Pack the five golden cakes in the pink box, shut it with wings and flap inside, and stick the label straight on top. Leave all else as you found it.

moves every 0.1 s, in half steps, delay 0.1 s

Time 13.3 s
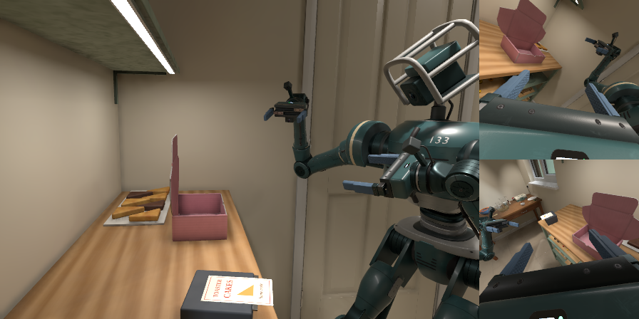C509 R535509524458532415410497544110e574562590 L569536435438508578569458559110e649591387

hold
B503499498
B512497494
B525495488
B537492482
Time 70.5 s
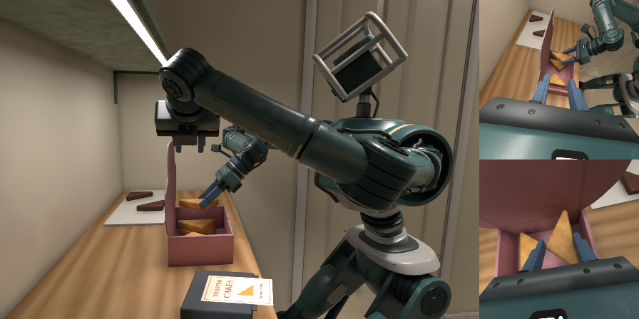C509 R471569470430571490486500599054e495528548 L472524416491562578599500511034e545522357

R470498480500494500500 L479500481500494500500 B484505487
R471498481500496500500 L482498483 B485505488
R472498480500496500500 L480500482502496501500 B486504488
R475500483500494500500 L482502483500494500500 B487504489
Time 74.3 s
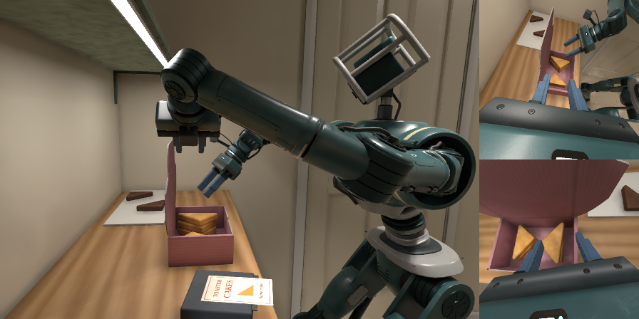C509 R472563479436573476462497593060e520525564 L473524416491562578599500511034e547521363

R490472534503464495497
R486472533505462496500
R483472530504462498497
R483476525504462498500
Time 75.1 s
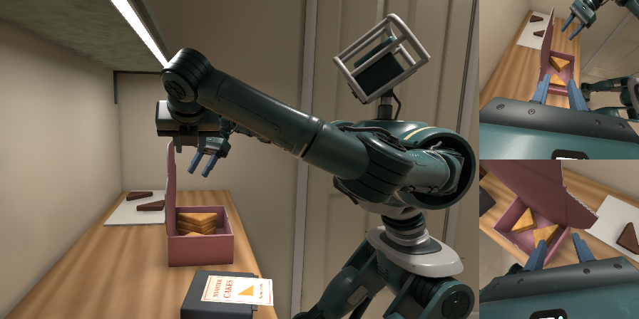C509 R465552492460577451420496559048e530524578 L473524416491562578599500511034e547521363

R472474525504462498497e487496483 L492500507
R472476525504462498500 L480498514
R471474527504462498497 L467496525500498500500
R472474525504460498500 L459494532
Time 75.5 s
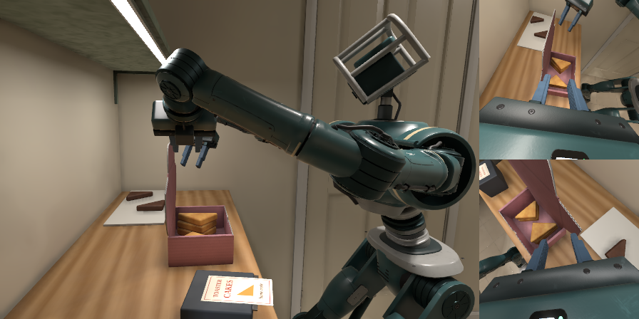C509 R459546497477579444406497535042e527523576 L470524418491562578599500511034e545520365

R474478522504462498497 L456494533500498500500
R473482515503462499500 L456494533
R469492503504462500497 L464494528
R467500493504464498500 L475496520500498500500
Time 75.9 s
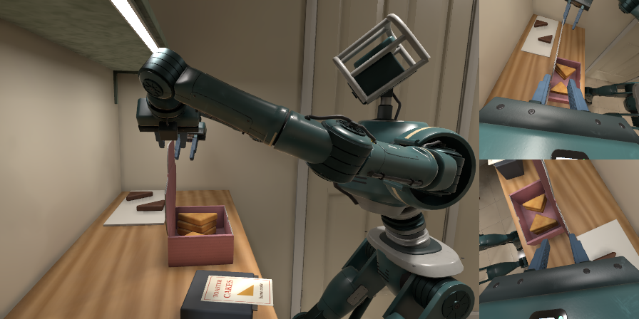C509 R453542501494581441400499507036e521521566 L461523425490562578599500512034e538517375

R470508483504470498500 L485498510
R479512481503478499500
R488508489
hold
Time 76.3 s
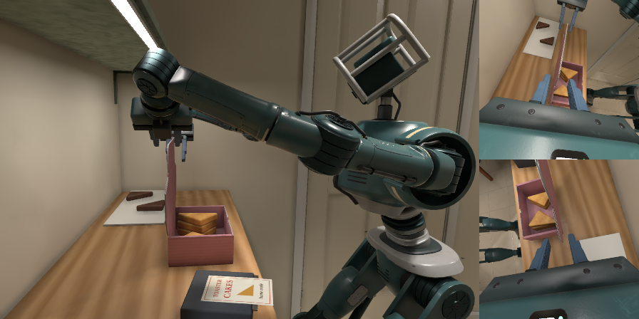C509 R448544498508582443401500487036e515518548 L459523427490562578599500513034e535515381

R499500502502500501500
hold
hold
R499510493 L498506508
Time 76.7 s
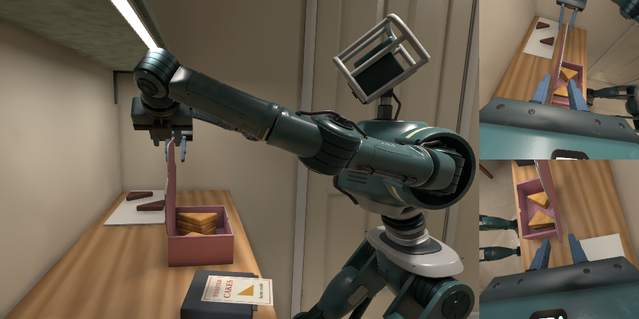C509 R448544498508582443401500487036e514518546 L459523427490562578599500513034e535515381

R501518487 L494514519
R500530479 L489524531
R502536476 L486528536
R502532476 L489526531500502500500
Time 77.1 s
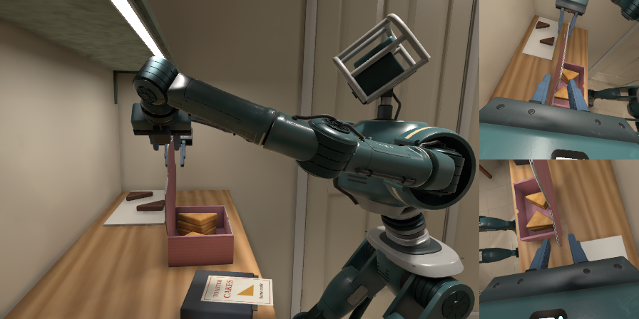C509 R448549495507582443401500487036e514520546 L457526432490562578599500513034e534516382

R503522483 L492520523
R500512491 L496510511
L500502504
hold
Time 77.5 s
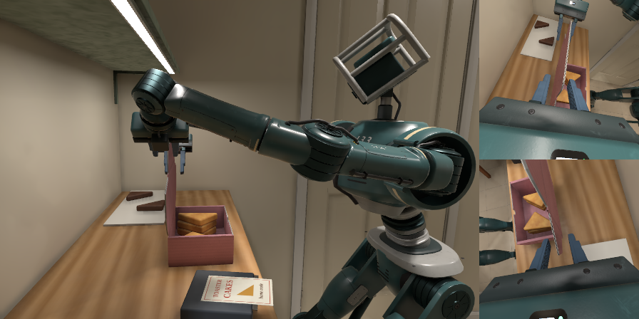C509 R448553492507582444401500487036e514523547 L456530436491562578599500512034e533518385

R501500498500500500464 L500500500500500500466
hold
hold
hold
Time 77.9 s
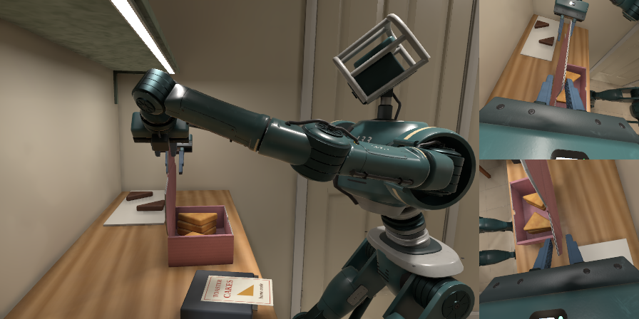C509 R448553492507582444401500487023e514523547 L456530436491562578599500512020e533518384

hold
hold
hold
L501500498501498507500
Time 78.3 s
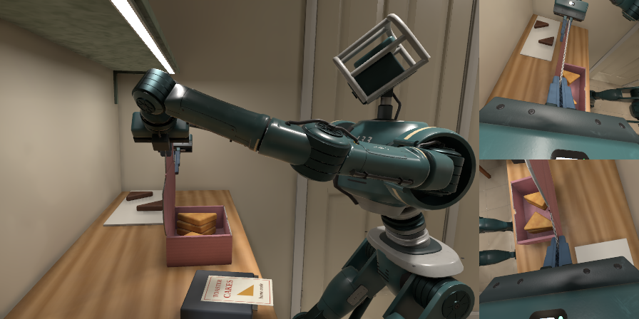C509 R448553492508582444401500487003e514523547 L456530436491562578599500512002e533518385

L503500499498498515500
L505502498497498526500
L507502499495498534500
L509504500495498536500
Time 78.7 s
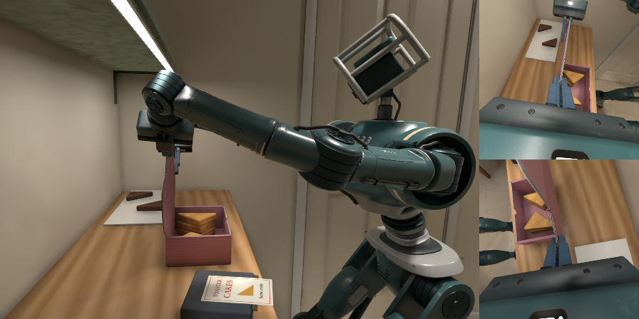C509 R448553492507582444401500487002e514523547 L457530436483561577598513512002e535521378

L509504500494498538500
L510506499493498537500
L510508499493498537500
L509508500493498537500
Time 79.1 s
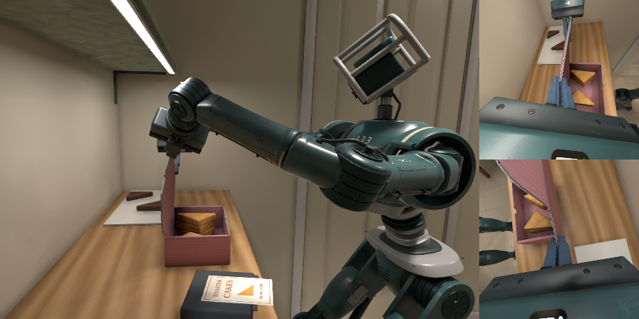C509 R448553492507582444401500487002e514523547 L460530437467556576592539511003e542525367

L507510499493498537500
L505510498493496537500
L505512498493496540500e533514466
Re502500501 L505512498494496538500e530516471
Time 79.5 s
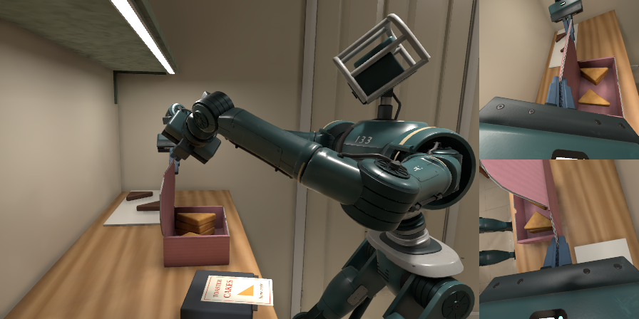C509 R448553492507582444401500487002e514523547 L462531437453548574578562510003e548530360

L504512498493498537500
L503512499493498537500
L501512498493496537500
L501512498494496538500
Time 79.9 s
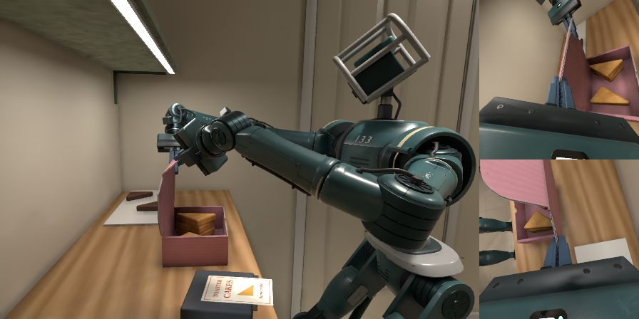C509 R448553492507582444401500487002e514523547 L464533437442536573559581507003e554534355

L501512498494496538500
R503498499498498499500 L499512497494496538500
L498512499494496538500
L498512499494498538500
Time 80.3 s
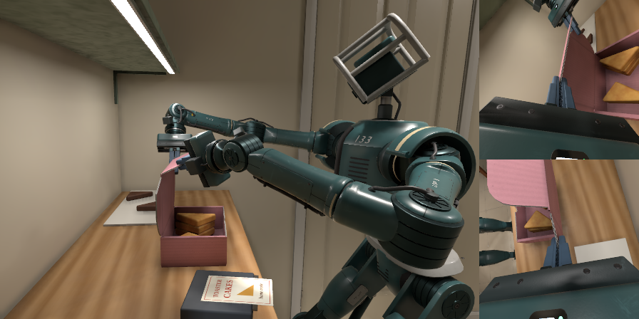C509 R448553492507582444401500487002e514523547 L465536437434522572536593504003e559539352

L499512497494498538500
R501500498 L497510498494496538500
L497510498494498538500
L496510500494498538500
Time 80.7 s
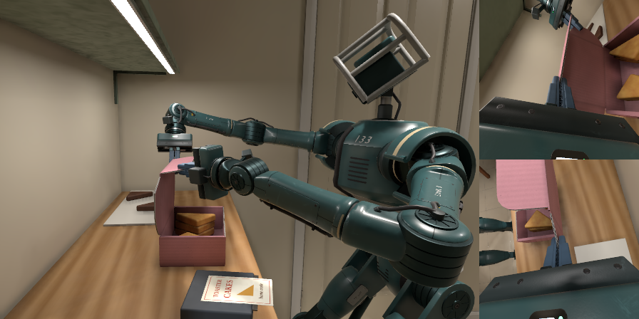C509 R448553492507582443401500487002e514523547 L465538438430506571510600501003e562545350

L497510501495498536500
L497508501497500530500
L496506500497500521532
L497500501499498506500
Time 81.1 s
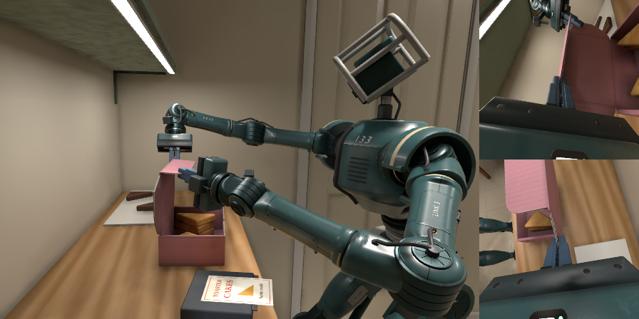C509 R448553492507582443401499487002e514523547 L465540437430492571487599498003e564557353

L499496502501498489500e495448481
L499494502505500475500
L499492497505500466500
L499488497506500462500
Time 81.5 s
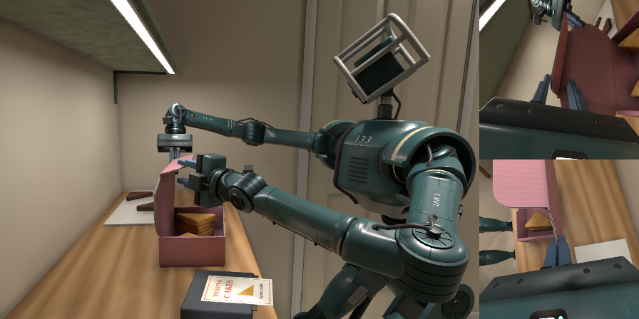C509 R448553492507582443401499487002e514523547 L465539438429498571497600500035e563551352

L499488497506498462500e493458496
L500490500506500462500e493476501
L500488500506500462500
L497486501507502463500
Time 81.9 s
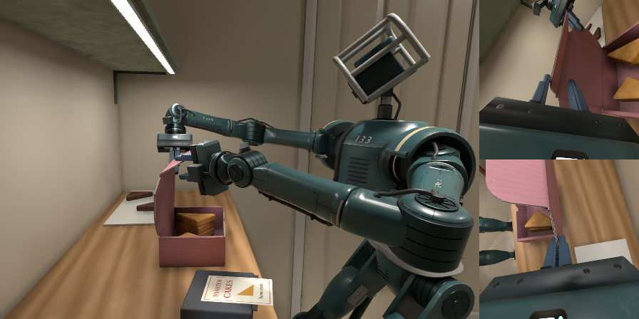C509 R448553492507582443401500487002e514523547 L465537437431515571524597503035e561540350

L498488499506502465500
L498488492505500464500
L498488483505500464500
L498488471506500465500
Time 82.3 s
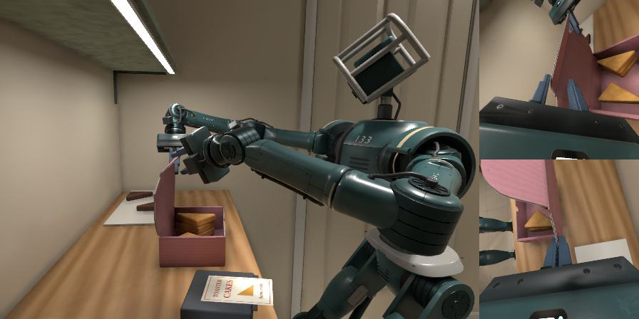C509 R448553492507582443401500487002e514523547 L464534436437531571550587506034e558535352

L499490461506502465500
L499494458505500464500
L498498460501500462500
L495508468497498464500
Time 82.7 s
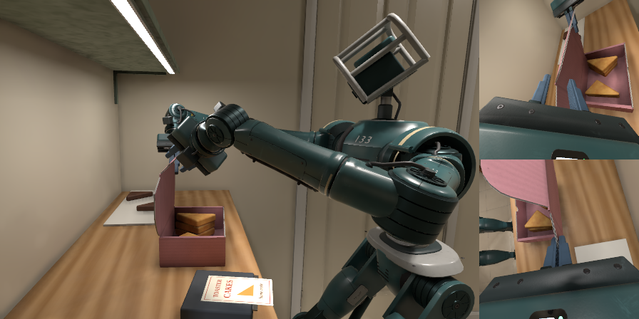C509 R448553492507582443401500487002e514523547 L463533428447545572571570509034e557532353

L494514474495496465500
L492520477493494464500
L492520477491496463500
L492520477490496465500
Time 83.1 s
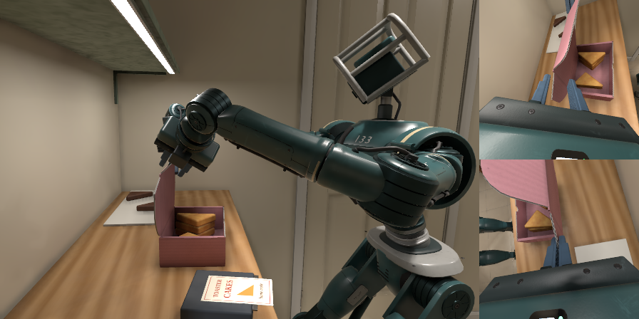C509 R448553492507582443401500487002e514523547 L462536422459560569587549509034e552527356

L493520475490496465500
L493520475492494466500
L492518477493494464500
L492518477493496464500
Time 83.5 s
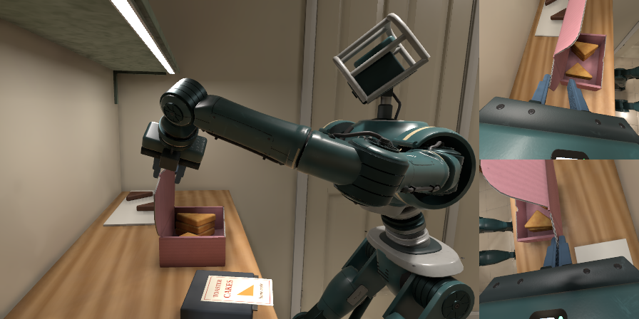C509 R448553492507582443401500487002e514523547 L460540416474574563596525510034e546522363

L494518478492496466500
L496516482492496473500e471474548
L496510486493498480500
L498504492497498489500
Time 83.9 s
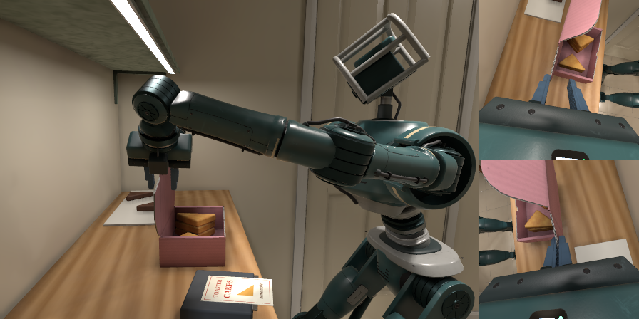C509 R448553492507582443401500487002e514523547 L459544412491581558599503512034e539518374

hold
hold
hold
L494508510500502500500
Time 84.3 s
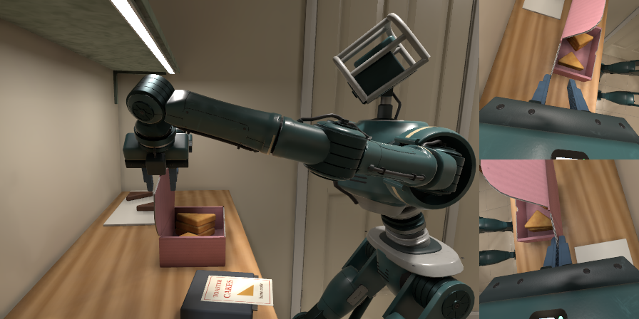C509 R448553492507582443401500487002e514523547 L459544411493582557599500513034e537517377

L487518518500504500500
L480530528500506500500
L478534531499506502500
L479532529499506502500
